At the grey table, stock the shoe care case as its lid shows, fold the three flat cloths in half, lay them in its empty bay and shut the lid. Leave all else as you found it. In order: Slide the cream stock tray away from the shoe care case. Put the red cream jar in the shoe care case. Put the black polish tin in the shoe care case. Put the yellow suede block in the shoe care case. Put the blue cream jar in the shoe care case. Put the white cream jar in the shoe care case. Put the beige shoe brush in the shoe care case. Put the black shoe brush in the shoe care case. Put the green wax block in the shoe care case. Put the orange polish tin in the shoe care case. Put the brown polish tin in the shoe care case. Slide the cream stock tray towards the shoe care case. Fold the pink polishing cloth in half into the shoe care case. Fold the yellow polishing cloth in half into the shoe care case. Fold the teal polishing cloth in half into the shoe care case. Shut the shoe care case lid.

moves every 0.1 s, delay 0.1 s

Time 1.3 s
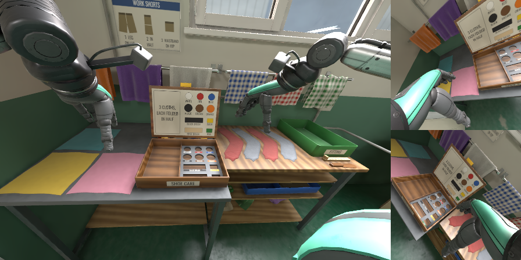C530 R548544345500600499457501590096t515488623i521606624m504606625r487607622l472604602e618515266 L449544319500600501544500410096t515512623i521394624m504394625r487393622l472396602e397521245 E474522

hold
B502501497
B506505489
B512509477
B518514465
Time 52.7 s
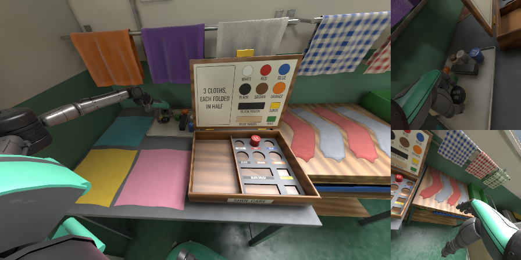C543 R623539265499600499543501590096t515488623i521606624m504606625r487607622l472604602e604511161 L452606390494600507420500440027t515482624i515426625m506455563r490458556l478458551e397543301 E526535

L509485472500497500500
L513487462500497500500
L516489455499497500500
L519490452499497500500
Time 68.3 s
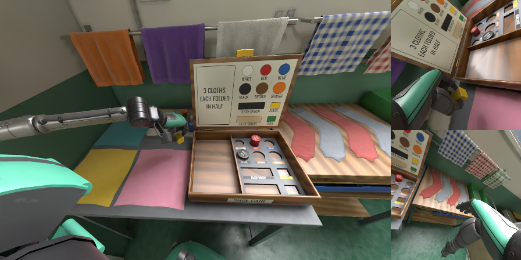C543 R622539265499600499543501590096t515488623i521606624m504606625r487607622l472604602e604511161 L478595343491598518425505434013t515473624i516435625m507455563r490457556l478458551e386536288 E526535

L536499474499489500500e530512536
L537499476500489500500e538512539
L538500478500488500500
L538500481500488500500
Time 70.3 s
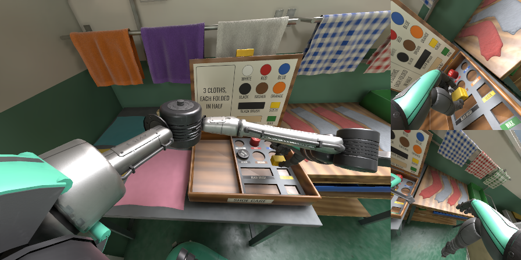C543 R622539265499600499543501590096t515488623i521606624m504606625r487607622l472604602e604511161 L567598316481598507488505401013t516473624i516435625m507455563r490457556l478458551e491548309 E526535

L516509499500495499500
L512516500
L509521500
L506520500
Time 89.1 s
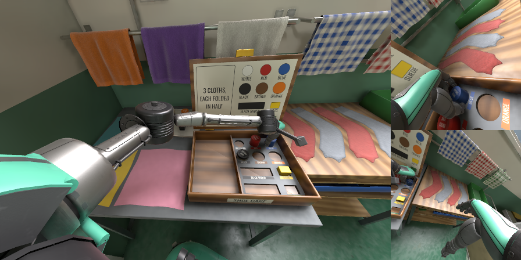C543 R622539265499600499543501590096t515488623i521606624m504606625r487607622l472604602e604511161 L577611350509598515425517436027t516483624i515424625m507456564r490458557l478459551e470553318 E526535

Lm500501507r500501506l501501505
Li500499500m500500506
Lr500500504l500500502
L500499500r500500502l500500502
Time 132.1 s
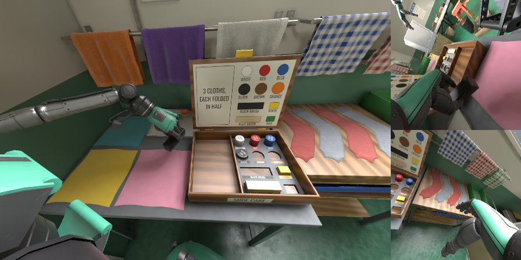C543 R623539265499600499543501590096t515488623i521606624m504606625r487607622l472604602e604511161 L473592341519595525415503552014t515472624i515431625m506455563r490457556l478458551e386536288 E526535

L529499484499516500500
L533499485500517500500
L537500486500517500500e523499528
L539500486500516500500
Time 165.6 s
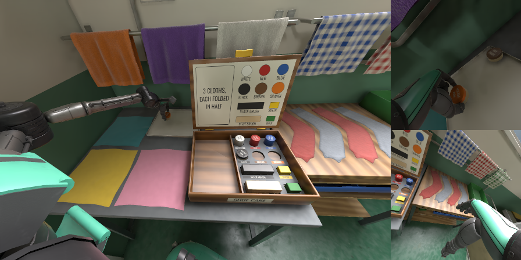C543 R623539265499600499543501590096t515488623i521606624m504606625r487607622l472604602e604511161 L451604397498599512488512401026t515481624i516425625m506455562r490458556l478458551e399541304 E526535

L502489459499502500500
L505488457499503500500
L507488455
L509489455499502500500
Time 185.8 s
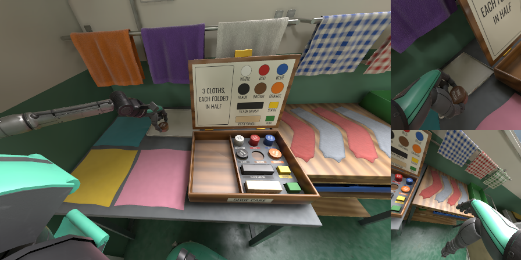C543 R623539265499600499543501590096t515488623i521606624m504606625r487607622l472604602e604511161 L456596365514599503468508406027t515482624i515426625m506455563r490458556l478458551e383535282 E526535

L515494473499505500500e496500492
L519496477499504500500e498502497
L524497478499504499500e501503503
L530497479500504499500
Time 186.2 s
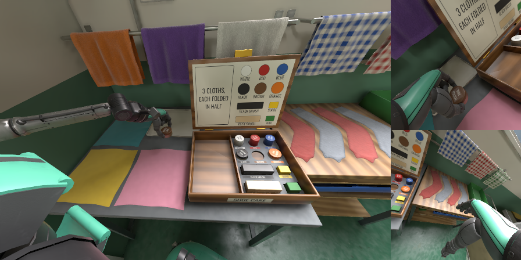C543 R623539265499600499543501590096t515488623i521606624m504606625r487607622l472604602e604511161 L463594353514599502462507408027t515482624i515426625m506455563r490458556l478458551e381534278 E526535

L534497479500504500500
L538497480499504500500
L541498481499504500500
L543498483500504500500
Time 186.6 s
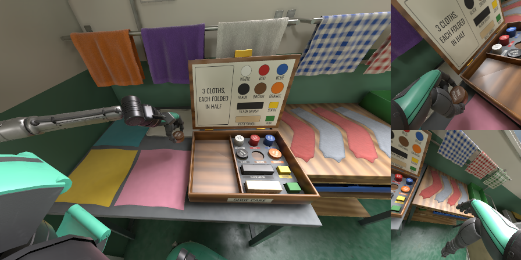C543 R623539265499600499543501590096t515488623i521606624m504606625r487607622l472604602e604511161 L478593345514599500457507410027t515482624i515426625m506455563r490458556l478458551e384535284 E526535

L544498485500504500500
L544498487500504500500
L544499489500504500500
L543499491500504500500e532504532
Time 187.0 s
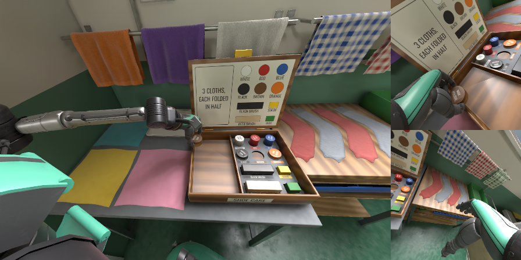C543 R623539265499600499543501590096t515488623i521606624m504606625r487607622l472604602e604511161 L497592338514599500451506413027t515482624i515426625m506455563r490458556l478458551e393539297 E526535

L542499494500504500500
L542499496500503499500
L544502497500503499500
L546503497501503500500
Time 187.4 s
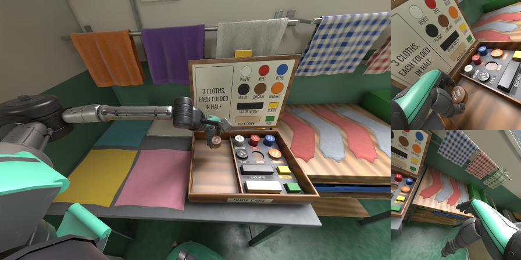C543 R623539265499600499544501590096t515488623i521606624m504606625r487607622l472604602e604511161 L515593336514599499447506415027t515482624i515426625m506455563r490458556l478458551e408541310 E526535

L547504496501503500500e545505521
L547504496500503500500e545503518
L546505497500503499500e544505513
L543507497500503499500e541506509
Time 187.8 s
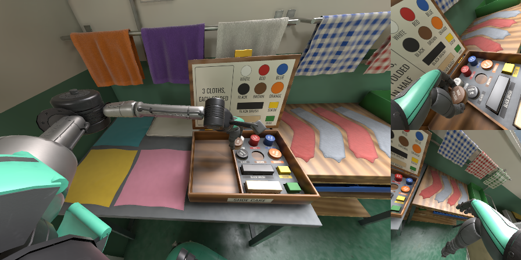C543 R622539265499600499543501590096t515488623i521606624m504606625r487607622l472604602e604511161 L535594335514599498443506418027t515482624i515426625m506455563r490458556l478458551e426543319 E526535

L540507497501503499500
L533508497501503500500
L527509498500503500500
L521511500
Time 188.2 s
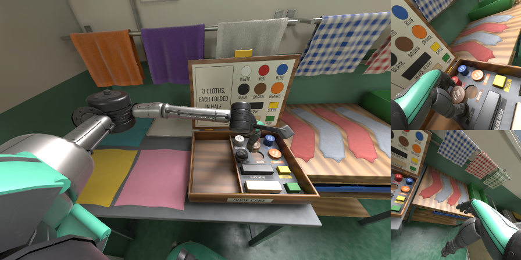C543 R623539265499600499543501590096t515488623i521606624m504606625r487607622l472604602e604511161 L551598334513599498439507421027t515482624i515426625m506455563r490458556l478458551e443546322 E526535

L515512501500501499500
L508508501
hold
hold
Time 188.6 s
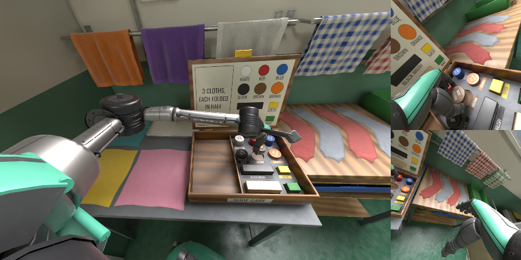C543 R623539265499600499543501590096t515488623i521606624m504606625r487607622l472604602e604511161 L557602334514599497438507422027t515482624i515426625m506455563r490458556l478458551e449549322 E526535

hold
hold
L503509501
L507518503
L506520503
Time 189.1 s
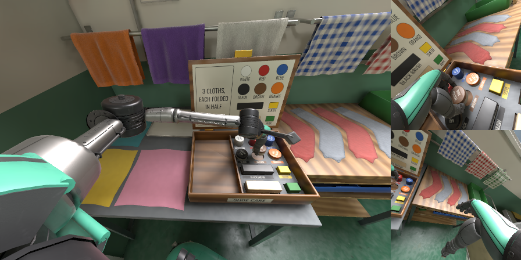C543 R623539265499600499543501590096t515488623i521606624m504606625r487607622l472604602e604511161 L558605334514599497438507422027t515482624i515426625m506455563r490458556l478458551e450549322 E526535

L503514503t500479496r500499499e505503499
L501507502
hold
hold
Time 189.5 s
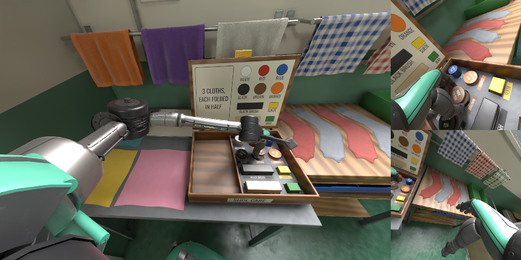C543 R623539265499600499543501590096t515488623i521606624m504606625r487607622l472604602e604511161 L559610335514599497438507422027t514482624i515426625m506455563r490457556l478458551e452552321 E526535

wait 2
L500501500
L500503499
L500504499
L500505500
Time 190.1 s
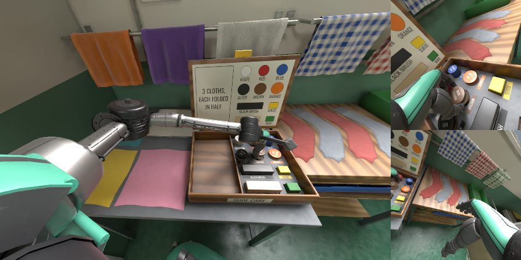C543 R623539265499600499543501590096t515488623i521606624m504606625r487607622l472604602e604511161 L559611335514599497438507422027t514482624i515426625m506455563r490457556l478458551e452552321 E526535

L500505500
L500505500
L500505500
L499505499
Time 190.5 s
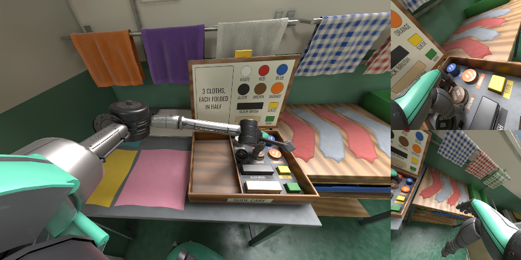C543 R623539265499600499543501590096t515488623i521606624m504606625r487607622l472604602e604511161 L559613336514599497438507422027t514482624i515426625m506455563r490457556l478458551e453553321 E526535

L499503499
L500501500
hold
Lt503479496
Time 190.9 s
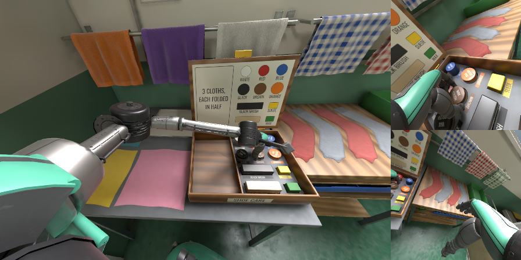C543 R623539265499600499543501590096t515488623i521606624m504606625r487607622l472604602e604511161 L559614335514599497438507422027t514482624i515426625m506455563r490457556l478458551e453554321 E526535

hold
Lt502482497i502518496
Lt501493499i501507499
Lt499500500i500499500
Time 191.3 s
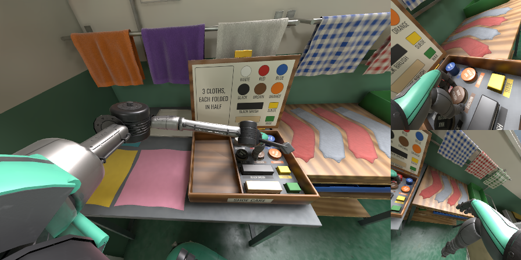C543 R623539265499600499543501590096t515488623i521606624m504606625r487607622l472604602e604511161 L559614335514599497438507422027t514482624i515426625m506455563r490457556l478458551e453554321 E526535

Lt499501500i500499500
Lt500502500i500499500
Lt500503500i500499500
Lt500505500i500496500m500500501r500500501
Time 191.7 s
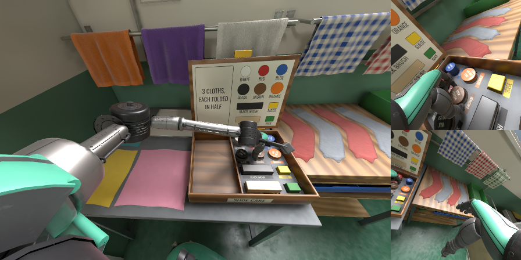C543 R623539265499600499543501590096t515488623i521606624m504606625r487607622l472604602e604511161 L559614335514599497438507422030t514484624i514423626m506455563r490457556l478458551e453554321 E526535

Lt501507500i501495500m500501505r500501502l500502504
Lm500502507r500502506l500501503
Lm500502508r500501504l501502506
Lt502503500m500500506r500503504
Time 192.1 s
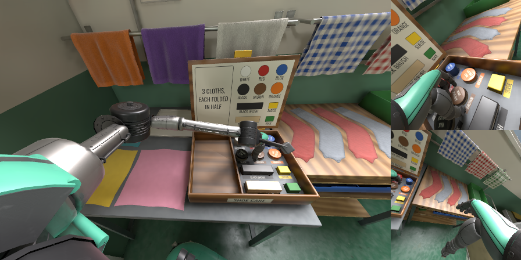C543 R623539265499600499543501590096t515488623i521606624m504606625r487607622l472604602e604511161 L559614335514599497438507422036t514489624i515418626m506457569r490459560l478460554e453554321 E526535

L500499500i500501500r500502504l501501504
Lm500499502
Lt501501500l500500502
L500499500t499498500m500500501r500499501
Lt499497500r500499501
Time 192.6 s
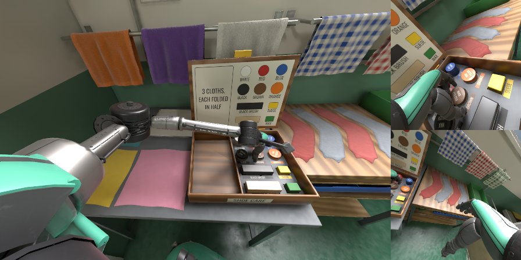C543 R623539265499600499543501590096t515488623i521606624m504606625r487607622l472604602e604511161 L559614335514599497438507422037t516490624i515419626m506456574r490461565l478461559e453554321 E526535

Lr500499501
hold
Lr500500501
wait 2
L499494499
L499487499
L499480498
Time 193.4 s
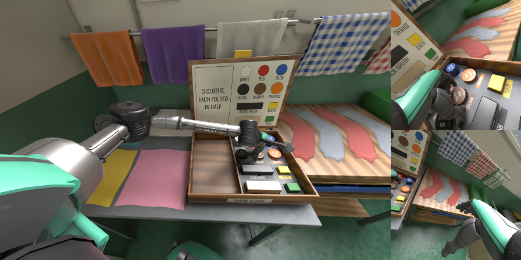C543 R623539265499600499543501590096t515488623i521606624m504606625r487607622l472604602e604511161 L559613335514599497438507422035t515488624i515419626m506456574r490460566l478461560e452554321 E526535

L497477498i500499500
L495479498501502501500
L492483499501504501500t500501500e492488503
L485485499501506501500e483487503
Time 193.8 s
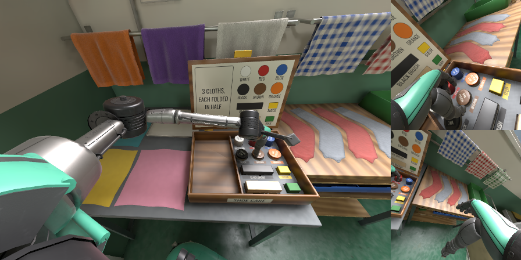C543 R623539265499600499543501590096t515488623i521606624m504606625r487607622l472604602e604511161 L557604335514599498437507423036t515488624i515418626m506456574r490460566l478461560e451550322 E526535

L476486500502507501500i500499500
L466488501502508502500
L460488501502508502500t500501500
L455489502502508501500
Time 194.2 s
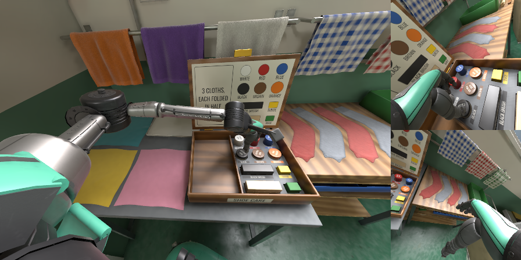C543 R622539265499600499543501590096t515488623i521606624m504606625r487607622l472604602e604511161 L546598334512599500429508430037t515489624i515418626m506456574r490460566l478461560e440545322 E526535

L451491502502508501500t500501500i500499500e449489486
L449492502502509502500t500501500e449488482
L449493503502509502500t500502500i499498500e451488478
L451497503502508502500t500501500i500499500
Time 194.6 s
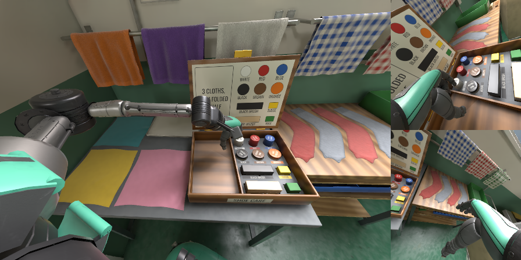C543 R623539265499600499543501590096t515488623i521606624m504606625r487607622l472604602e604511161 L525594335510599502421509440038t515490624i515417626m506456574r490460566l478461560e419541317 E526535

L455497503502508501500t500502500i500498500
L458499504502508502500t500502500i500498500
L459500506502508502500t500503500i500497500
L460500508502508501500
